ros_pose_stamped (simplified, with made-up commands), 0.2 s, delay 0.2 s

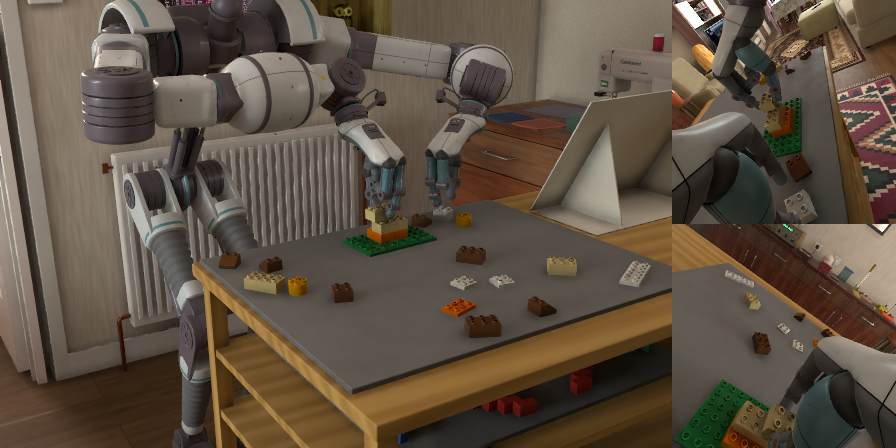R 647 45 86, 0 0 -100, 100 -7 0, 13, tips 21 35 153, 23 80 154, 9 55 80. L 612 240 64, 0 -1 -100, -32 95 -1, 22, tips 21 -29 153, 22 -87 155, 9 -55 93. Base. Camera 1788 -888 546, -77 55 -32, 59 81 -2
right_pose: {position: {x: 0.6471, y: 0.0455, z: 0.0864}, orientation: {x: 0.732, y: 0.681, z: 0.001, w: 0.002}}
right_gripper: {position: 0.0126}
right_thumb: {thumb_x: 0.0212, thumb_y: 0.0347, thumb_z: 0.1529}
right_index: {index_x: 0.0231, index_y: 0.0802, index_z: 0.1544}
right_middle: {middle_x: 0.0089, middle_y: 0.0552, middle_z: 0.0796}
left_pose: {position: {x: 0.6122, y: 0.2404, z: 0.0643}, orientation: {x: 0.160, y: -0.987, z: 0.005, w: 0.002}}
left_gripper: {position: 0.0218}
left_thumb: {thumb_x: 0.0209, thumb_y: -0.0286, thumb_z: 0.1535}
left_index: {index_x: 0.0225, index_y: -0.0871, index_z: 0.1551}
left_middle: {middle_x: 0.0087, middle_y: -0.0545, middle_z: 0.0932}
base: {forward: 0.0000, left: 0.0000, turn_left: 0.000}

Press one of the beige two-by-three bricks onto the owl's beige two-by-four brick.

right_pose: {position: {x: 0.6471, y: 0.0452, z: 0.0828}, orientation: {x: 0.735, y: 0.678, z: -0.005, w: 0.002}}
right_gripper: {position: 0.0000}
right_thumb: {thumb_x: 0.0246, thumb_y: 0.0589, thumb_z: 0.1457}
right_index: {index_x: 0.0270, index_y: 0.0563, index_z: 0.1465}
right_middle: {middle_x: 0.0089, middle_y: 0.0552, middle_z: 0.0795}
left_pose: {position: {x: 0.6122, y: 0.2403, z: 0.0643}, orientation: {x: 0.160, y: -0.987, z: 0.005, w: 0.002}}
left_gripper: {position: 0.0221}
left_thumb: {thumb_x: 0.0211, thumb_y: -0.0284, thumb_z: 0.1535}
left_index: {index_x: 0.0223, index_y: -0.0874, index_z: 0.1552}
